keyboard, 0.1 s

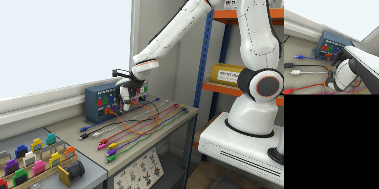R -82 341 814, -10 99 -1, -42 -3 90, 12, tips 25 43 154, 24 91 157, 9 62 105, -14 57 94, -30 55 85. Base. Camera 427, 2 30 95, 100 -6 0

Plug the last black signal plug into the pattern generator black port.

> a11 f1 s11 q4
